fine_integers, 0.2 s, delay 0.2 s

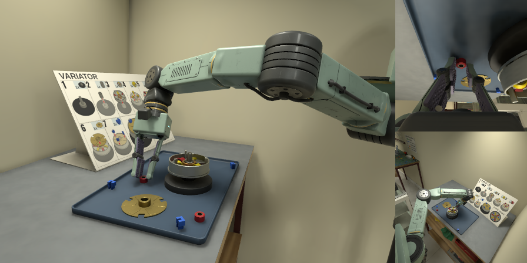R 688 343 35, -18 43 -88, -92 -39 0, 19. Base. Camera 263 764 273, 53 -82 -22, -83 -55 5
68762,34329,3525,-23448,15512,5834,1938,0,0,0

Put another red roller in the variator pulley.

68305,35274,3936,-25446,16839,1899,1580,-5,-4,0
